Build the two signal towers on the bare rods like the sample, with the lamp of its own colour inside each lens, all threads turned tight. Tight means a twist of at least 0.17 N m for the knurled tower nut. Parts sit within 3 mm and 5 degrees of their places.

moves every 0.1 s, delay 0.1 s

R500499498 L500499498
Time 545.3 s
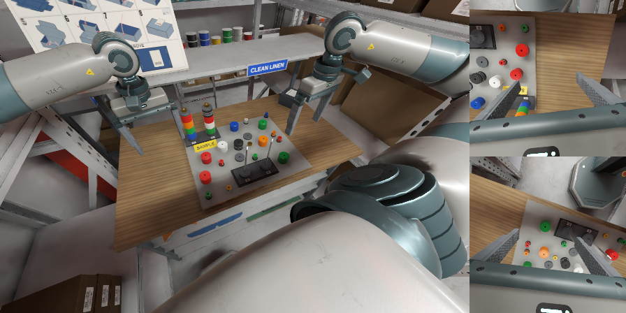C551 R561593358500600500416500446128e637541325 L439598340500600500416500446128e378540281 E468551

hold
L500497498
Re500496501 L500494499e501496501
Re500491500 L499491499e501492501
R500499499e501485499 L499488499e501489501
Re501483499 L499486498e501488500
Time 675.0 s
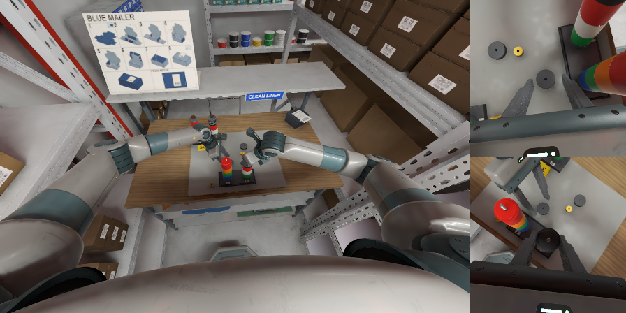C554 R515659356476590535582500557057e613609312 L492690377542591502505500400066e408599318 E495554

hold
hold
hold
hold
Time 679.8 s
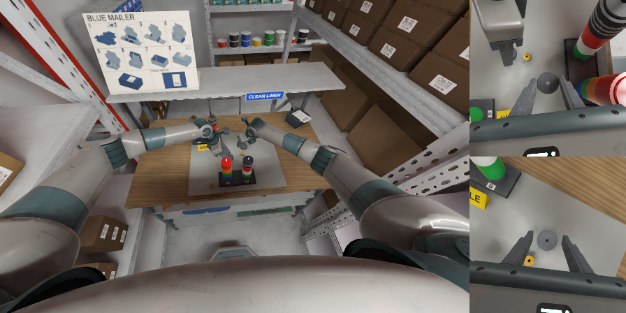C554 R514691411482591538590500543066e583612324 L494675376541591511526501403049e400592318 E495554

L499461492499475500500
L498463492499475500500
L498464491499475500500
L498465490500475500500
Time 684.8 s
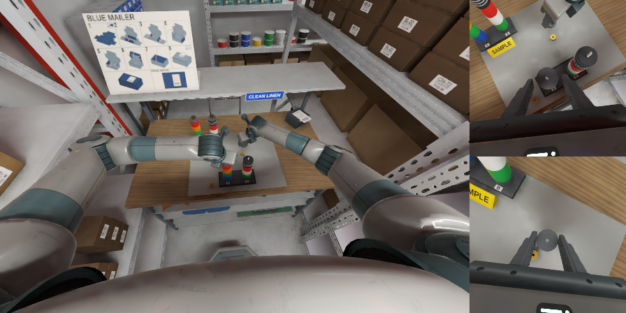C554 R513683407482590539590500543049e588611323 L490653349511591540597500474066e398594316 E495554

R499446456 L475554477485501504500
R499446455499498500500 L470558485480500506500
R499448454 L467558490478500506474e492506493
R499449452499498500500 L467555494478501506500
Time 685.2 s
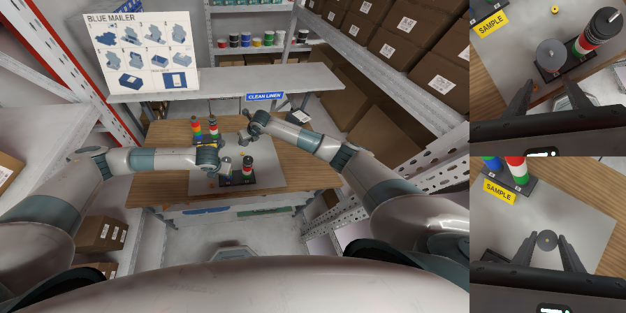C554 R513665394481590538590500544049e598606323 L482669342507596527596500473066e394600311 E495554

R500451450499498500500 L468551496480501505500
R502454447 L474540498485501504500
R503459444499498499500 L481529499490500503500
R504470443 L489516499
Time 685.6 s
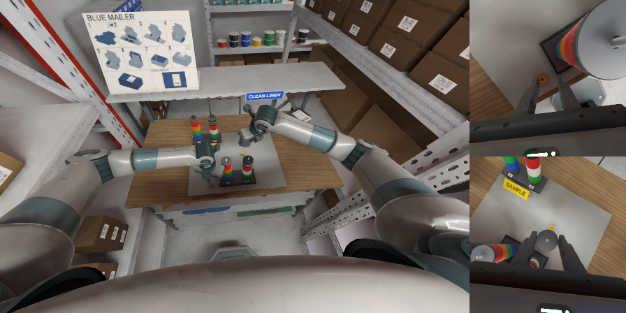C554 R514647376480590538589500546049e606602321 L471688340501600503596500472040e393602309 E495554

R505480445499498499500
R504491454
R503498466
R501501479
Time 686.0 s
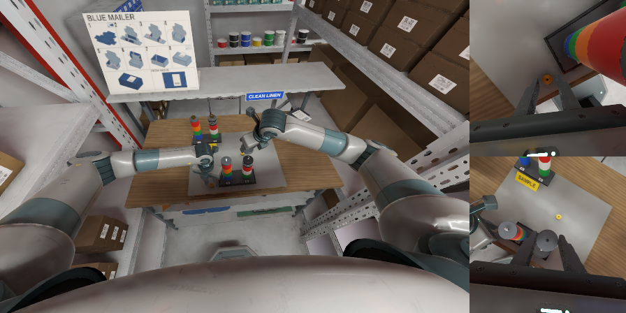C554 R515641360480591538588500548049e609602320 L469691341500600500596500472040e393602309 E495554

hold
hold
hold
hold
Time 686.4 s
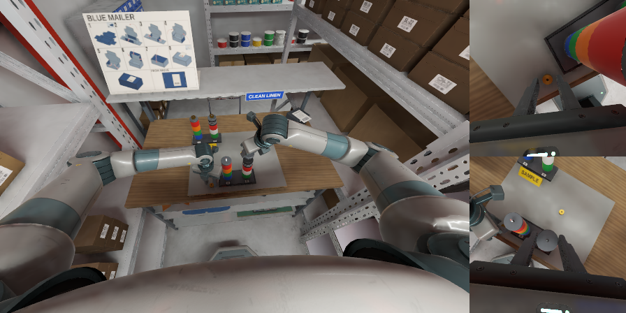C554 R515641356480591537588500548049e609603319 L469691341500600500596500472040e393602309 E495554

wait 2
R500503499 L500502499
R500507500 L500506499
R500509500 L499510499
R500509499501500501500 L499512499
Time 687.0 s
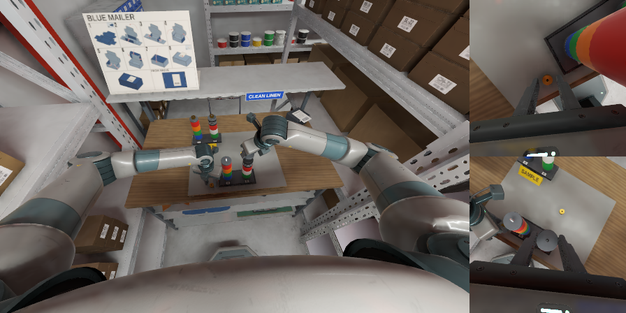C554 R515643356480591537588500548049e609604318 L469692341500600500596500472040e394603309 E495554

R500509499 L500510499
R500510499e503502496 L501508499
R500513499
R500515499
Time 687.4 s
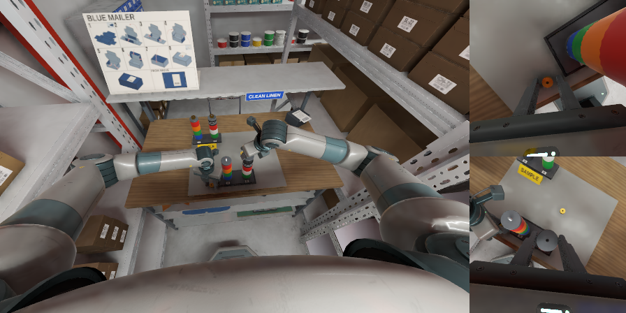C554 R515647356479590537588500548049e610605317 L469696341500600500596500472040e394605308 E495554

R500514499
R500511499
hold
hold
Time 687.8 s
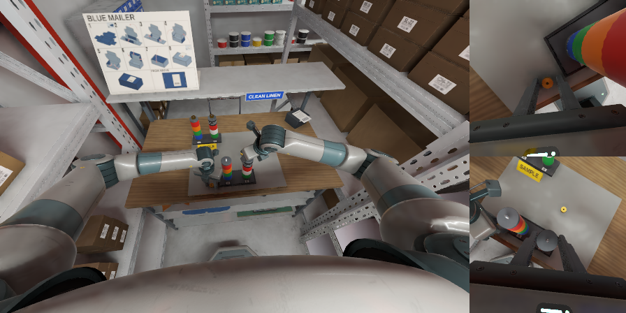C554 R515651356479590537588500548049e611607315 L469696341500600500596500472040e394605308 E495554

hold
L499499499500500500477
hold
hold
L500499499
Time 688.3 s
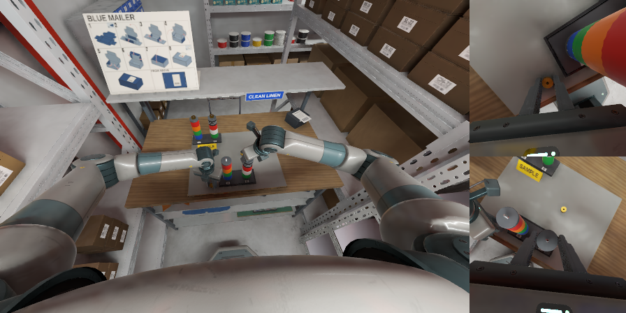C554 R516651356480590537588500548049e611607315 L469696341500600500596500472022e394605308 E495554

R500499498500500500517
hold
hold
hold
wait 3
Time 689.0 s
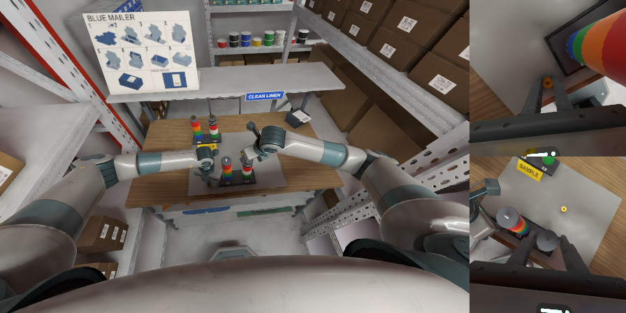C554 R516651356480590537588500548066e611607315 L469696341500600500596500472023e394605308 E495554

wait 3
R499499500 L500498499
R497499506 L500492499
R494500513 L500484499
R491507524499500499500 L501472500500495500500
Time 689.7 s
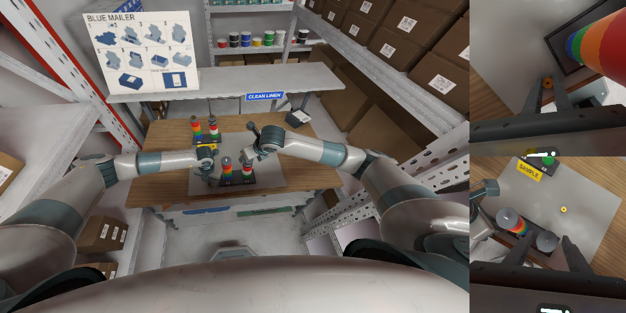C554 R515651358480591537588500548066e610607316 L469694341500600500596500472023e394604309 E495554

R490517533498500499500 L502463500500490500500
R491530539494500497500 L503457501500484500500
R494540541490500495500 L504455502500481500500
R497546541487500492500 L505456502500478500500
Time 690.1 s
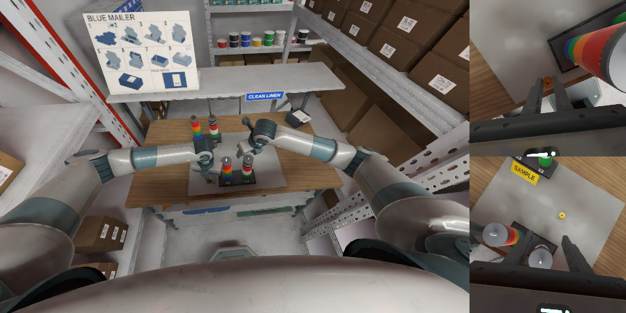C554 R512660370483593532588500548066e603607320 L470681341500600500599500487023e392600310 E495554

R499549541485500491500 L506459502500477500500
R500549539484501491500 L506462502500477500500e503487509
R501549538484501491474 L506464502500478500500
R501545535485501492500 L506464503500478500500
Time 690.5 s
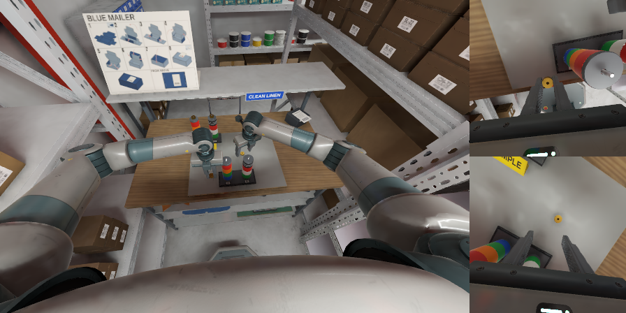C554 R512675382491598516588500548066e592607325 L472670342500600501600500510023e393597312 E495554

R501542532487500493500 L507465503499477500500
R501533525491500495500 L507465504500477500500
R501524518495500496500 L508466504500477500500
R501513510498500498500 L511466505500477500500
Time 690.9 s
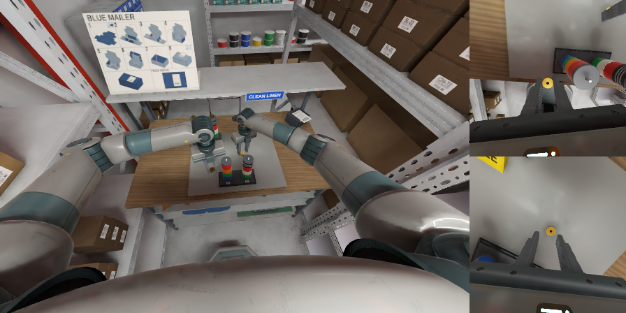C554 R512689393499600500588500547040e570605331 L475657344500600500592500538023e395593315 E495554

L514465506500477500500
R501501501 L517466507500477500500
L521468509500477500500e522481518
L526473511500479500500e525477520
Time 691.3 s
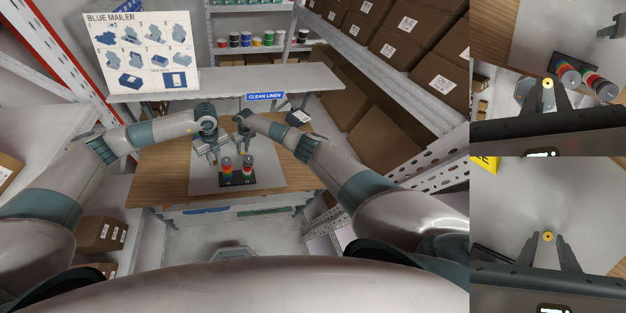C554 R512691395500600500588500547040e567605331 L479648346500600500581499559023e398590318 E495554

L529479513500481500500e529479520
L528488511500485500500e528488515
L524494509500488500500
L515498505
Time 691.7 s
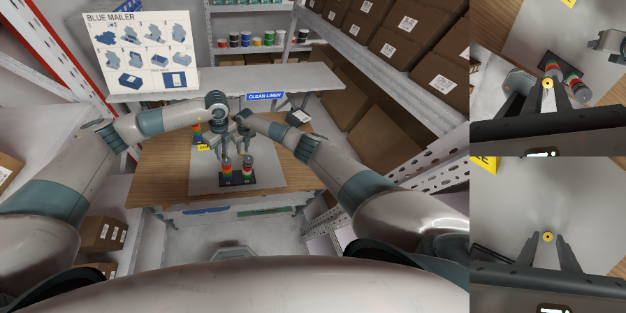C554 R512691395500600500588500547040e567605331 L489641350500600500566500575023e408584325 E495554

L507499502
hold
hold
L500504499
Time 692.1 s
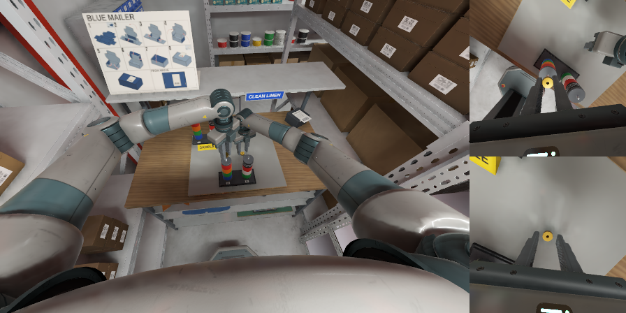C554 R512691395500600500588500547040e567605331 L490641351500600500563500577023e410584325 E495554

L500509499
L500511499
L500510499
L500508499
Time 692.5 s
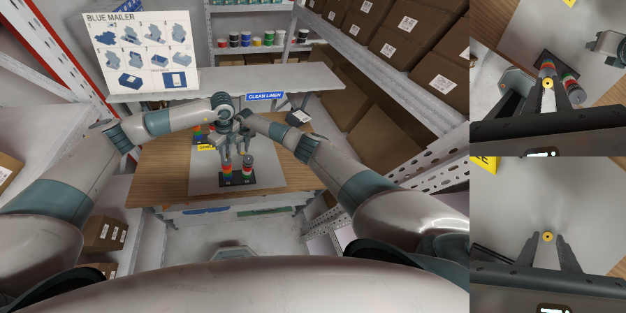C554 R512691395500600500588500547040e567605331 L490644351500600500564500577023e410585325 E495554

L500507499
L500508499
L500509499
L500508498
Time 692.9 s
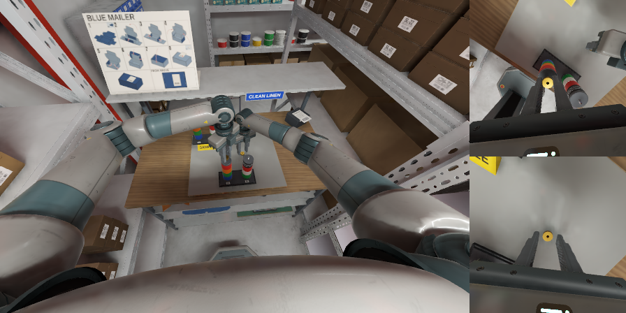C554 R512691395500600500588500547040e567605331 L491647352500600500564500577023e410587324 E495554

L500507498
hold
L500501499500503500500
L500500498500523500500
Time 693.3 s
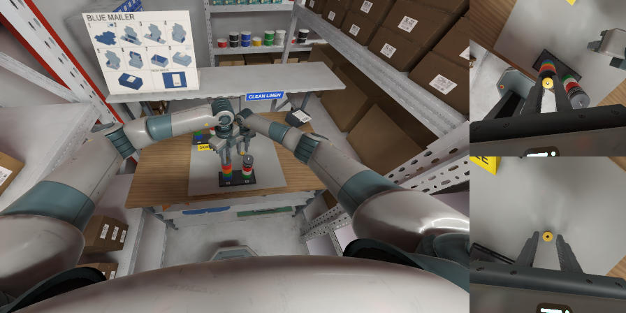C554 R512691395500600500588500547040e567605331 L491649351500600500564500577023e410588324 E495554

L500500498500545500500
L500500498500562500500
L500500499500569500500
L500500499500572500500
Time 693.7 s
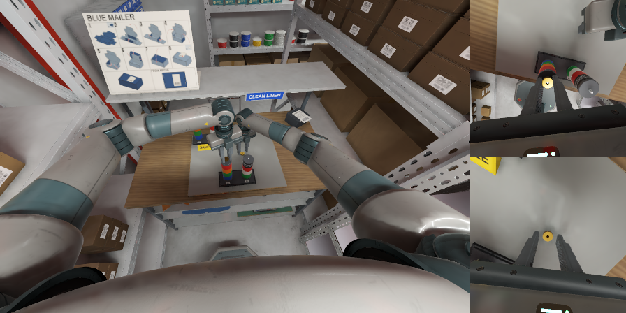C554 R512691395500600500588500547040e567605331 L491649352500600500596500528023e410584325 E495554

L500500499500573500500
L500500499500573500500
L500500499500573500500
L500500499500573500500
